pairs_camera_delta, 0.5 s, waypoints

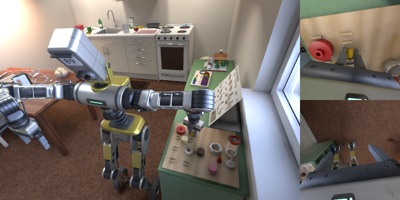R -499 190 718, 10 80 59, -94 -12 33, 110. L 269 216 1034, 10 80 59, 77 32 -56, 23. Base. Camera 831, -10 -80 -59

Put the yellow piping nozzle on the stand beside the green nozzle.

R: position x=-1 y=+0 z=+0 | L: position x=+16 y=-50 z=-19 rotation rx=+0.1 ry=+0.0 rz=-0.4 grip=-3 | base forward=-1 left=+0 turn_left=+0.0
